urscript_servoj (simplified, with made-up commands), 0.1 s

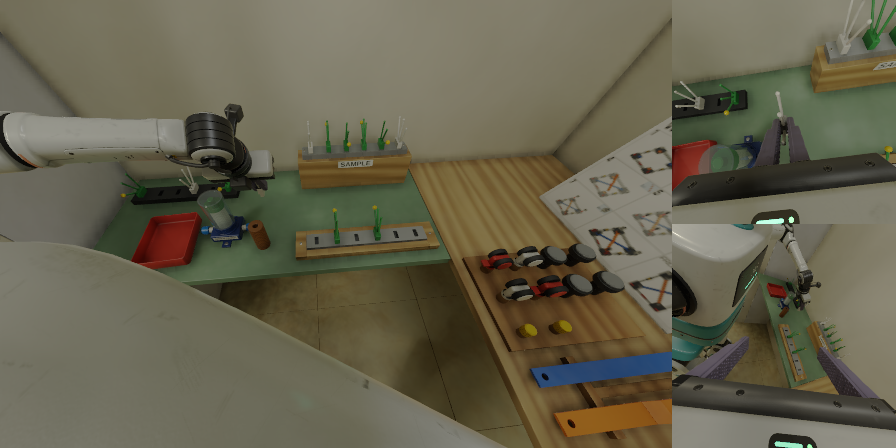R joints 33 69 24 130 -43 91 -40, 268 -194 416, 17 80 -57, 92 8 39, 128. L joints 96 77 -107 126 -129 76 86, 468 400 129, 48 27 -84, 50 -87 0, 13. Torso joints 387. Base. Head 24 51. Camera 139 31 530, 57 25 -78, 41 -91 0
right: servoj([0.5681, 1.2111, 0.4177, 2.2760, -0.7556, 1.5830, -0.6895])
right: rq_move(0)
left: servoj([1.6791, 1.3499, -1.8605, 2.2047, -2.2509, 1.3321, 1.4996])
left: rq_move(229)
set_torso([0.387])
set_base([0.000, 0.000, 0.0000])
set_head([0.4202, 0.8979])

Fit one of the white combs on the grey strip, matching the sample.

left: servoj([1.6257, 1.1881, -1.8486, 2.2109, -2.2804, 1.3966, 1.6622])
left: rq_move(255)
set_base([0.000, 0.000, -0.0004])
